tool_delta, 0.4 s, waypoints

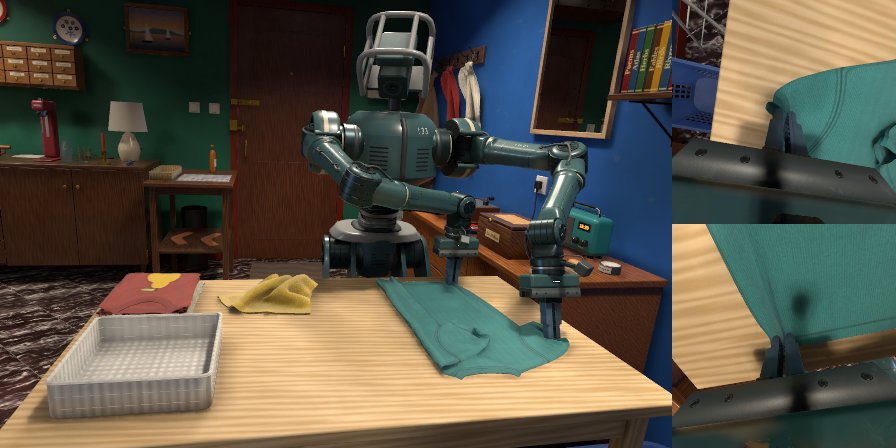R 337 414 1132, 0 100 0, -98 0 -18, 5. L 471 412 839, 6 94 -33, -99 0 -17, 5. Base. Camera 1229, 1 23 97, 100 -5 0

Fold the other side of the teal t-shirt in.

R501504503500500500501 L499503502500500500495 B500500500
